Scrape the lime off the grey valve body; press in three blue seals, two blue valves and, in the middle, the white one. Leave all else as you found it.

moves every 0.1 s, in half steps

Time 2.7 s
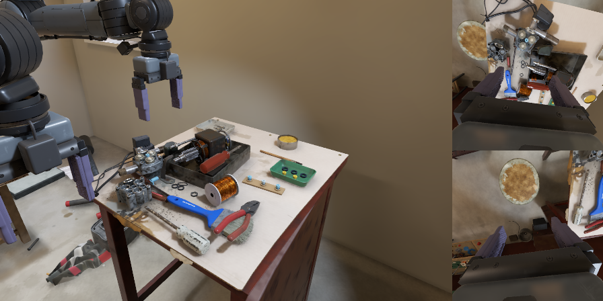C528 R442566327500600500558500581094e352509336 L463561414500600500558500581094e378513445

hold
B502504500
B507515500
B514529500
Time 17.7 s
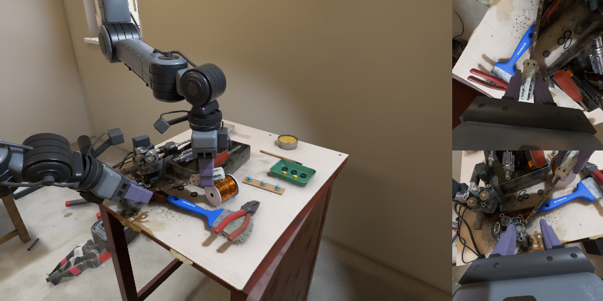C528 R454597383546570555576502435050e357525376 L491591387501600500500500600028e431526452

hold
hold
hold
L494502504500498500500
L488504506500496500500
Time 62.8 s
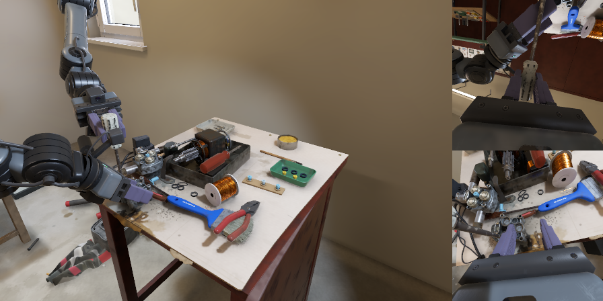C528 R454597383546570555576502435050e357525376 L443563385557525422581499559028e384502501

L490508498
L506508510
L518508518
L518508518
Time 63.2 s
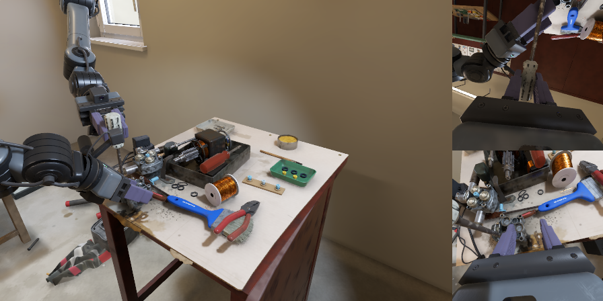C528 R454597383546570555576501435050e357525376 L445563387556525421581502558028e385502502

L506508510
L488508496
L476508487
L478508487
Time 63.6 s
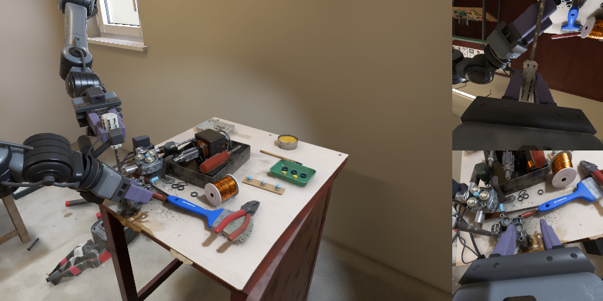C528 R454597383546570555576502435050e357525376 L443563385557525422581499559028e385502501

L490508498
L508508510e500498504
L518508518
L516508518
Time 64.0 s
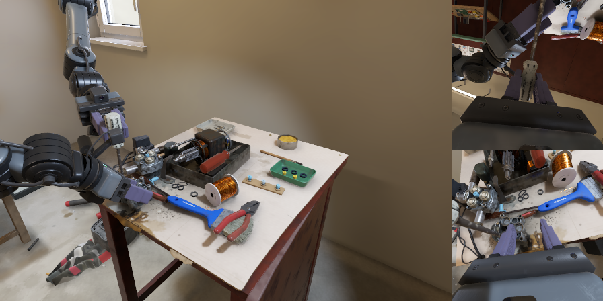C528 R454597383546570555576501435050e357525376 L445563387556525421581502558028e385502501

L506508510
L488508494
L476508487
L478508489
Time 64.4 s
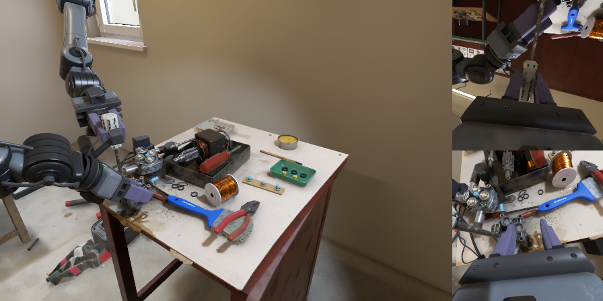C528 R454597383546570555576502435050e357525376 L443563385557525422581499559028e384502500

L490508498
L506508510
L518508518
L518508516
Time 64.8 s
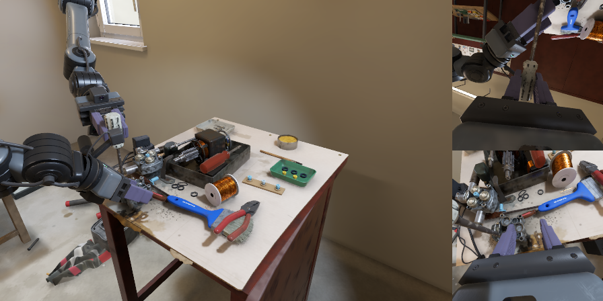C528 R454597383546570555576501435050e357525376 L445563387556525421581502558028e385502501

L506508508
L488508496
L476508487
L478508489
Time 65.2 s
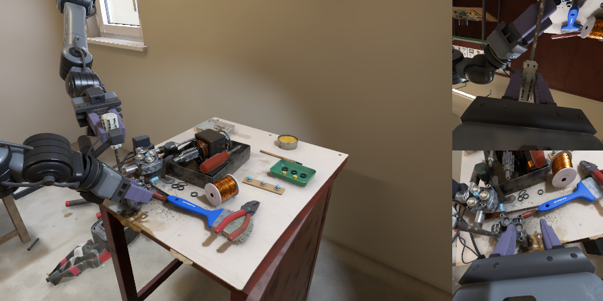C528 R454597383546570555576502435050e357525376 L443563385557525422581499559028e384502500

L490508496
L500506504
L506506508
L506506508
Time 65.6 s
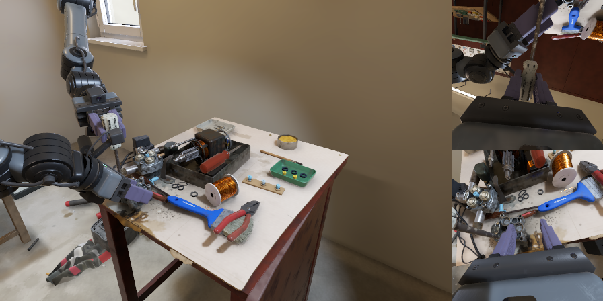C528 R454597383546570555576501435050e357525376 L444563386556525421581501558028e384502501

hold
hold
R498506498
R498500498
R498494498
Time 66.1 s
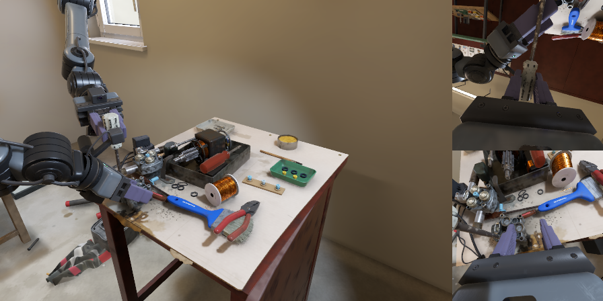C528 R454597383546570554576501435050e356525377 L444563386556525421581501558028e384502501

R498488498
Le524506511
Le551516521
Le561518522
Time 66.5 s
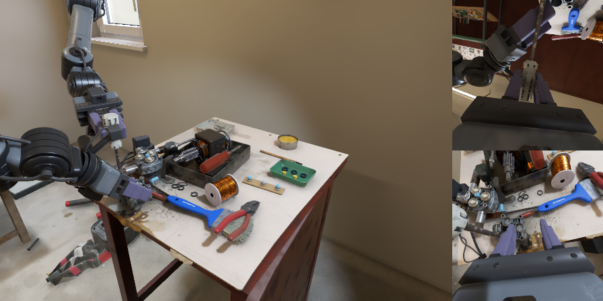C528 R454595383546571554576500435050e356525377 L444563386556525421581501559028e390504503

Le563518518
Le562518514
R500494500 L500500504e546514511
R500484500e494502496 L500492504e520504507
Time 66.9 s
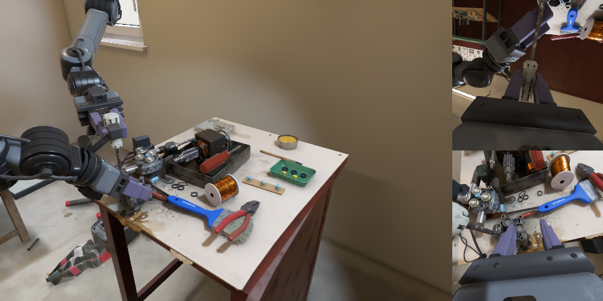C528 R454594383546571554576500435050e356525378 L444563386557526422581500559028e402507507

R490480488498500502500e488502490 L498478500
R475480467496500504500 L500468498
R467482453496500504500 L516468494504498504500
R467484451496500504500 L538474487512498512500
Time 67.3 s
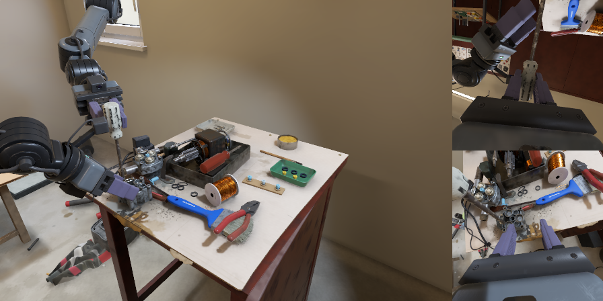C528 R448590375544573552576500435050e353525376 L446557385556530423581501559028e402506508

R477490463496500502500 L555484477519498520500
R492496484 L557498468523496523500
L553506467525496525500
R500500500 L551510467527498525500
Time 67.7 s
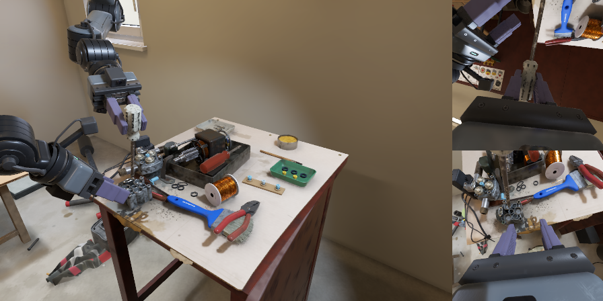C528 R446589372544574551576500435050e351525374 L458556379551552432579504562028e405512502

R502500500 L553514469527496525500
L549520469525496525500
R498504504494500502500 L543526469525496525500
R496508508484500504500 L541530469527496525500
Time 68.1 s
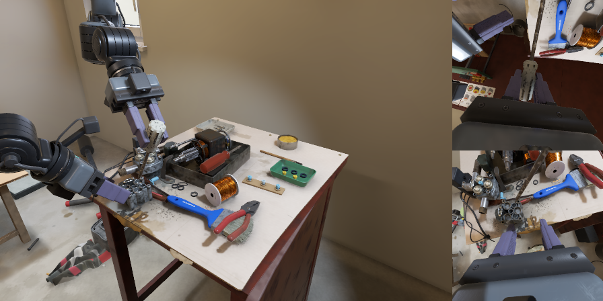C528 R446589372543576548576498435050e351525375 L469561371540573445576507565028e410521485

R496510512478498507500 L535534469527496525500
R494510512476498507500 L531540469527496523500
R494510512476500507500 L529544469529496523500
R494510512478500507500 L525546471529494523500
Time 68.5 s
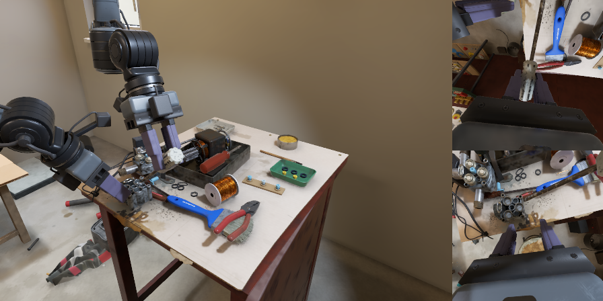C528 R445591375538586534577491437050e343524377 L476571364527589464572506569028e419526465

R496510512478500505500 L523550473527494523500
R494510512476500505500 L519554475527496523500
R492508512476500507500 L515554476527496523500
R494508512476500507500 L515556478529494521500
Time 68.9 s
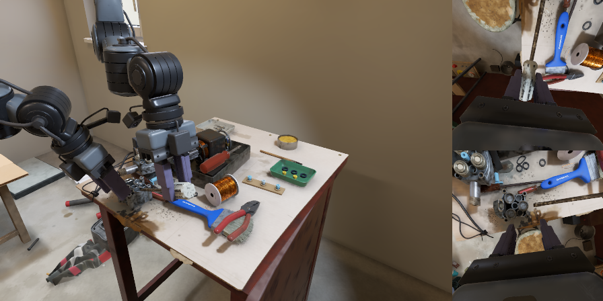C528 R443593378534592519578484439050e337524368 L480583359511598485569504573028e428526446

R498508508478502505500 L516554482527496519500
R496508506482502504500 L512548486523496519500
R494506506486500504500 L506536492518496516500
R498504504490500502500 L504520496510498508500
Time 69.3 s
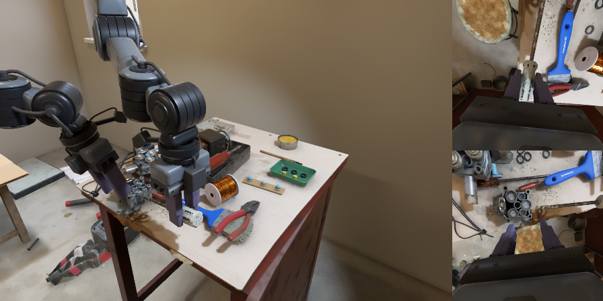C528 R443595380531595507578479441050e339525356 L482592356499600501566500575028e436522431

R500502504 L500510498504500504500
R498502502498500502500
hold
hold
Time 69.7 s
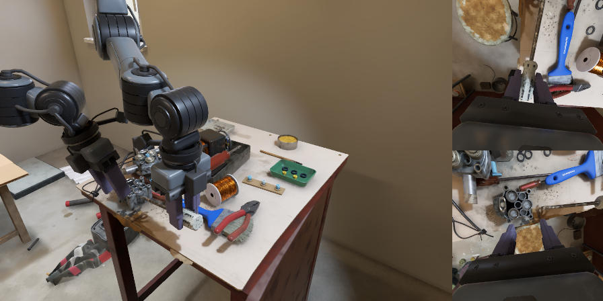C528 R442595380530595505578479441050e340525354 L482593356497600502566500575028e437521429

hold
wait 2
L502500500e506502510
Le510504516
hold
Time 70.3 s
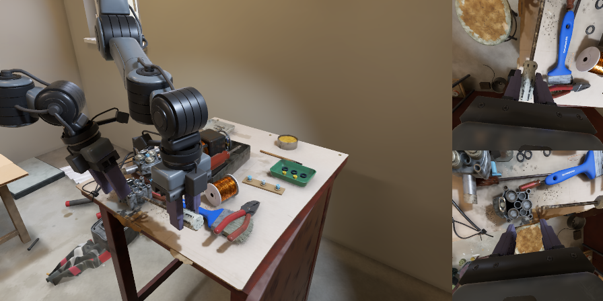C528 R442595380530595505578479441050e340525354 L482593356498600503566500575028e438521431

Le508502510
hold
Le512502508
L500508498502500504500
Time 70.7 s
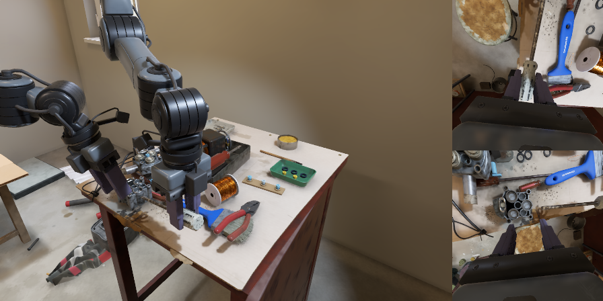C528 R442595380530595505578479441050e340525354 L482593356498600502566500575028e440522432

L504528500508500508500
L504544498510500514500e531478457
L502550500512500516500
L504546504512500514500
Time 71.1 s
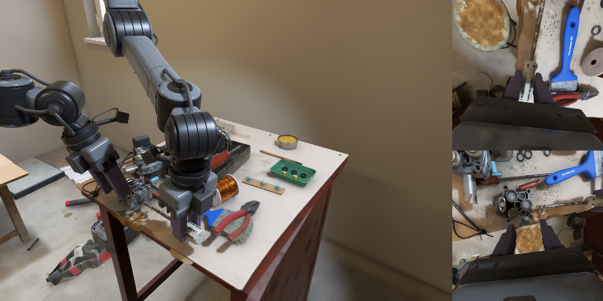C528 R442595380530595505578479441050e340525354 L483602356489599510566500575028e447517424

L502536504508498510500
L502524504506496508500
R500500502 L500514504
L502506500502500502512
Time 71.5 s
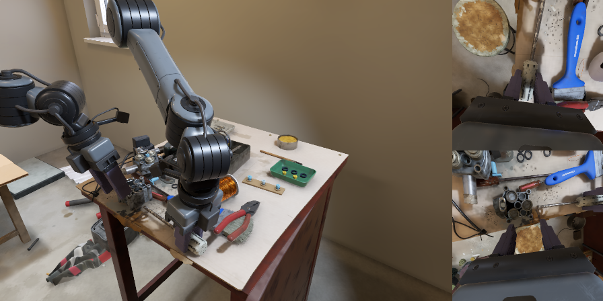C528 R443595380530595505578478441050e340525354 L483608357482597515565500576028e452512417

hold
hold
L498506504
hold
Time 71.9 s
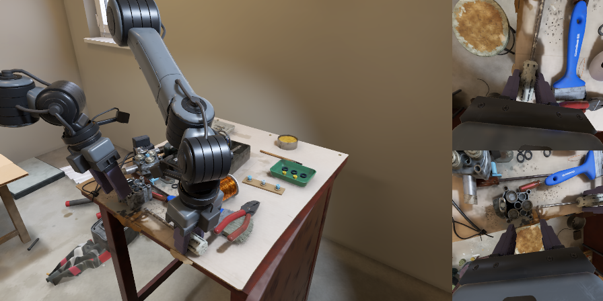C528 R442595380530595505578479441050e340525354 L483608356482597515565500576040e452511416

hold
hold
hold
R502496496508500498500 L500484504498498496500
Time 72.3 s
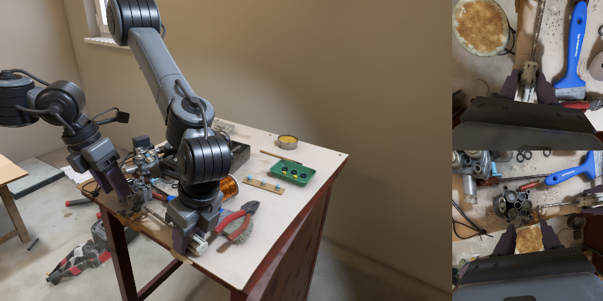C528 R442595380530595505578479441050e340525354 L483608356482597515565500576040e452511416

R502492488514500496500 L500460506494496492500
R498492486516500498500 L494442512490494488500
R500494486514500498500 L494432516488492484500
R502494486514502498500e497496544 L511440534488494484497
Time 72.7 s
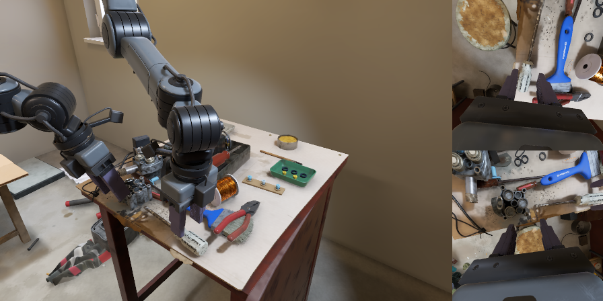C528 R443593377532593515578483439050e336525365 L483597359490599508562500579040e443520429

R500492484516502498500e505494548 L542464557
R502492482516500498500e513494556 L564484574496498496496
R502492482516500498500e523494555 L572492576498500496500
R500494484516500498500 L570496578498500496500
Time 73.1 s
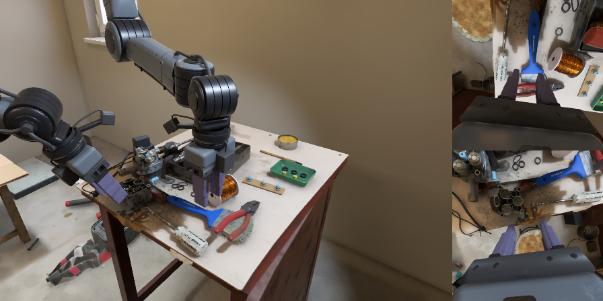C528 R443592373534590526577489437050e339523376 L495592373495600503561500579036e441524441

R500494482516500498500 L570494576498500496500
R500494488514502498500 L554496561498500496500
Re510504494 L525498527
Re491510464 L502500504500500500497
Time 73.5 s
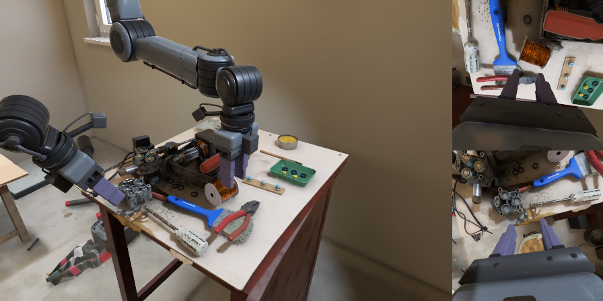C528 R443590371536587534576494435050e345523381 L506591386497600501561501579036e442524445

R498500492502500500500 L510500508500500498496
R502496488510500498500 L541496541
R504494490514500498500 L564496572498500498500
R502494490514500498500 L572498576498498496497
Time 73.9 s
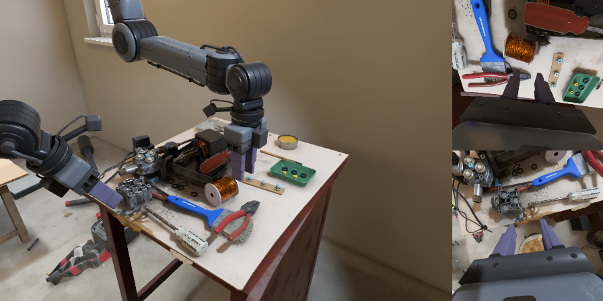C528 R443590369537584539576496435050e349524379 L513590394498600501561500579032e443524447

R498496490512500500500 L570506572498498496495
R498496492508500500500e518504488 L572516570
R502496496 L576524570500500500497
R502500498502500500500 L576528568
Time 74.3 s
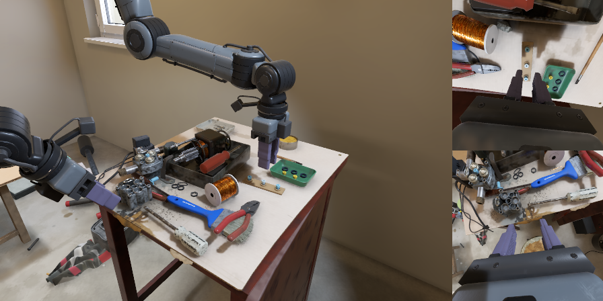C528 R442589367538581544576500435050e353525378 L530593409500600500560500580024e451523450

L572526566500500500497
R500500500 L568524562
L555520551
L535512529
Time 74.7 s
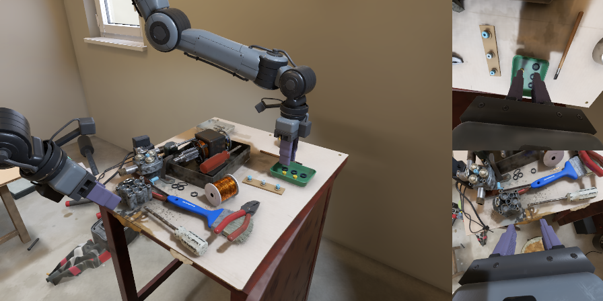C528 R443589367538581545576500435050e353525378 L545599423499600500560501580021e464518453

L514506512
hold
hold
hold
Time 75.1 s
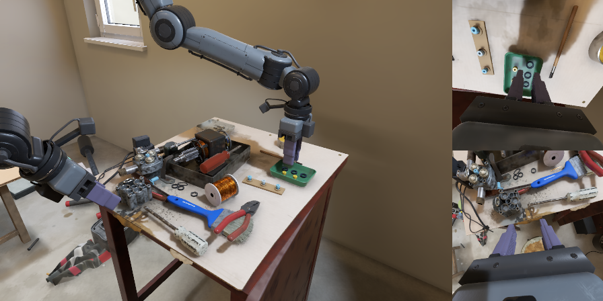C528 R442589367538581545576500435050e353525378 L546600424500600500560500580021e466517453

L490520508
L482536514
L486532512
L496520504
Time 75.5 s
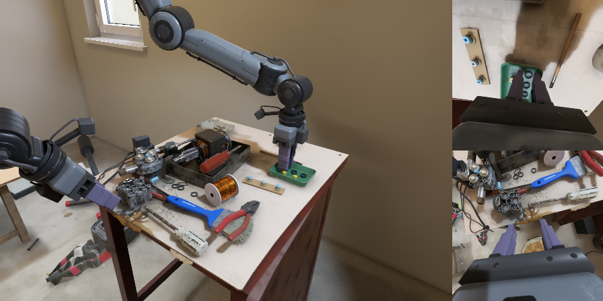C528 R442589367538581545576500435050e353525378 L544606426500600500560500580021e465517454

L502514502
L500514502
hold
hold
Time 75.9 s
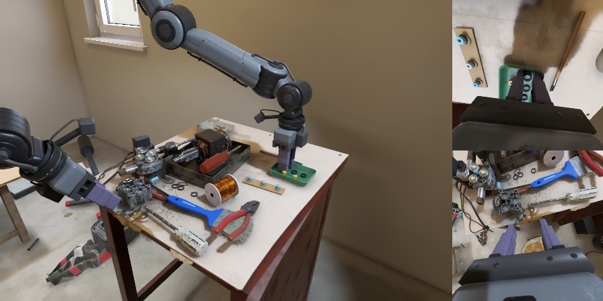C528 R442589367538581545576500435050e353525378 L544608427500600500560500580021e467517454

hold
L500500500500500500492
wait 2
L500500500
hold
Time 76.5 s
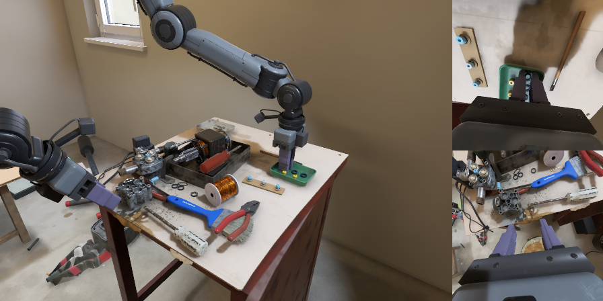C528 R443589367538581545576500435050e353525378 L544608427500600500560500580013e467517454

hold
hold
hold
L500484500
L496466498
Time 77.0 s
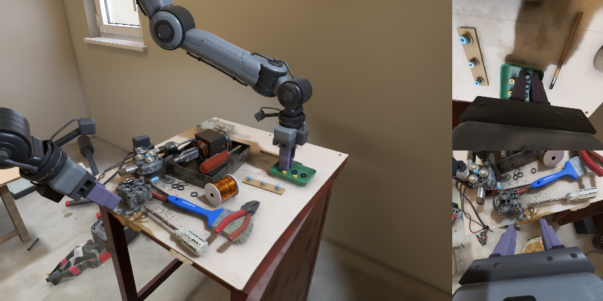C528 R443589367538581545576500435050e353525378 L544605427500600500560500580013e466517454

L480448489
L457436477
L435440464
L419454456
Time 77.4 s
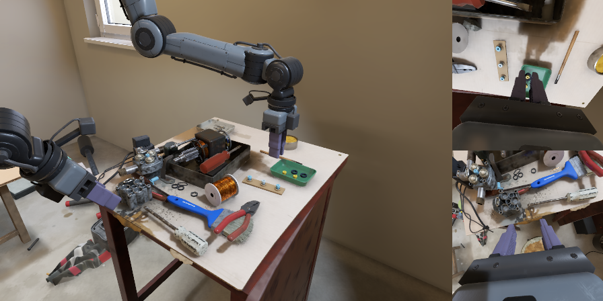C528 R443589367538581545576500435050e353525378 L533592421500600500560500580013e453522454

L411466452
L409472452
L407482452500498500500
L405492452
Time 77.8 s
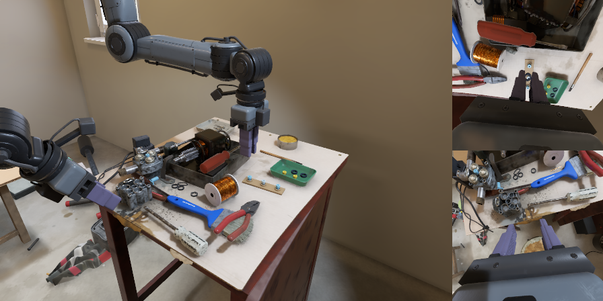C528 R443589367538581545576500435050e353525378 L513587410501600500559500580013e436526454

L403498453
L403498455
L405498454
L405498454500498502500
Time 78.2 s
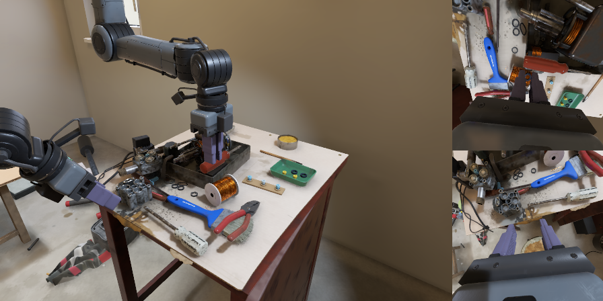C528 R442589367538581545576500435050e353525378 L491586400501600500559500581013e424527459

L405498454
L403500457
L401510467500500500500
L401520479
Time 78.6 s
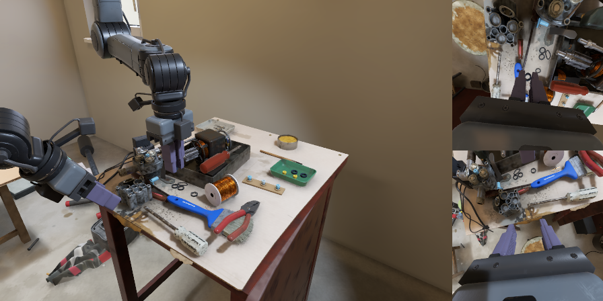C528 R442589367538581545576500435050e353525378 L469588392501600500559499581013e420526466

L408528490
L418532500
L446524501
L476512501
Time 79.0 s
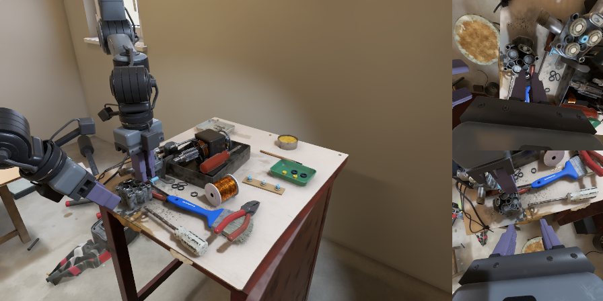C528 R442589367538581545576500435050e353525378 L454593392501600500558499581013e421525474

L494504500
L498500500
hold
hold
hold
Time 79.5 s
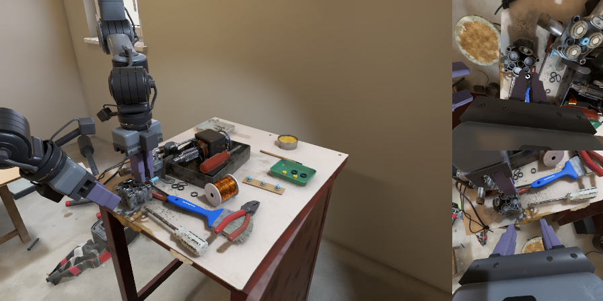C528 R443589367538581545576500435050e353525378 L454593392500600500559500581013e420525475

hold
L490506506500498500500
L482512512
L478512517
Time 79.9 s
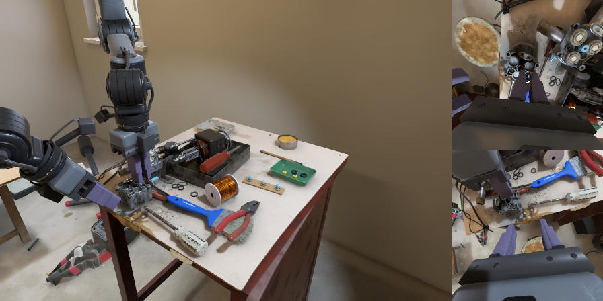C528 R442589367538581545576500435050e353525378 L451595393500600500558500582013e420525476

L480512517
L488512510
L496510504
L500506500
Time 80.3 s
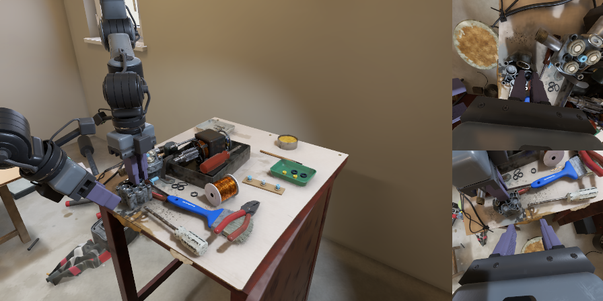C528 R443589367538581545576500435050e353525378 L449597395500600500558500582015e420524479

L500504500500500500506
L500502500
hold
hold
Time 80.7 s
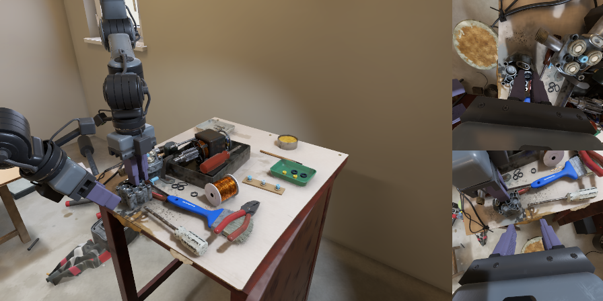C528 R443589367538581545576500435050e353525378 L449598395500600500558500582020e420524479

hold
hold
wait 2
L500488500
L506476500
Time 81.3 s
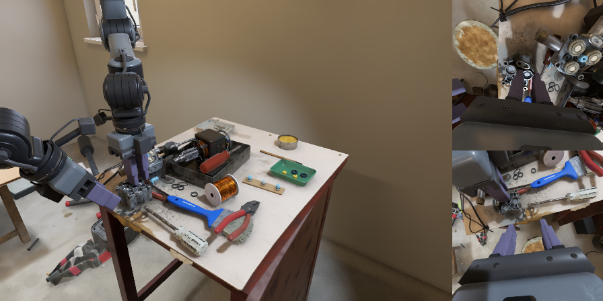C528 R443589367538581545576500435050e353525378 L449596395500600500558500582020e420524479

L532466495
L562458486
L582464482
L592476486500502500500
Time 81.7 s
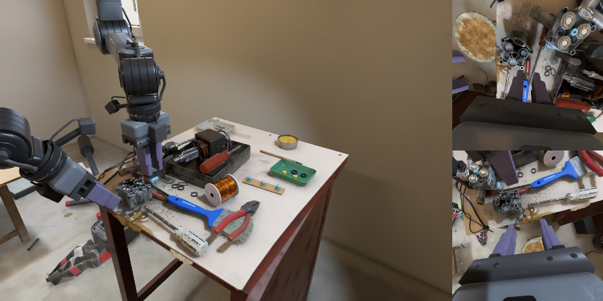C528 R443589367538581545576500435050e353525378 L461589393500600500558500582020e418525472

L598486499
R500500502 L600494513
R504502512502500498500 L597500525
R511504524504500496500 L595504532500502500500
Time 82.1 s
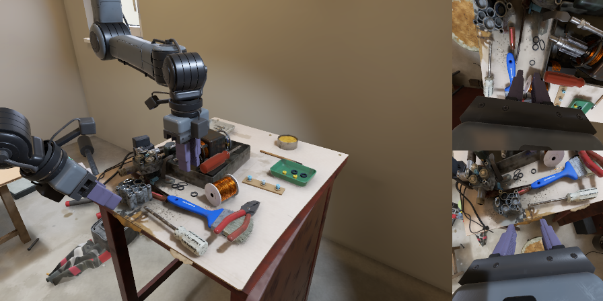C528 R443589368539581545576500435050e353525378 L483587395500600500559500581020e422527461

R513504530506500496500 L595504536
R513502528506500496500e494500496 L595504536
R513502526506500496500e486502484 L595504536
R511504526504500496500e490500492 L595504536
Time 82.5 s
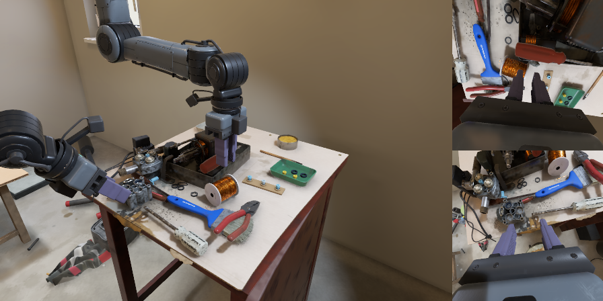C528 R446590374541577548576500435050e352524378 L504588403499600500559501580020e431527454

R511504528504500494500 L595504538502502498500
R513504530506500494500 L595506538
R513504528506500496500 L593512536
R513502526506500496500 L593520534
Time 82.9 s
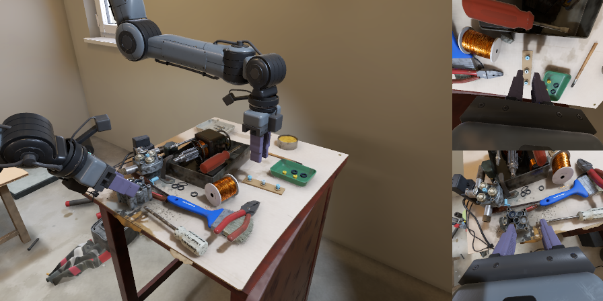C528 R449591380544574551576500435050e351524379 L525590411500600500560500580020e446524451

R511502524504500496500 L591528534
R509502520504500496500 L589532534
R506502514e500502496 L583532530
R504502510e496504490 L575528524e586456502
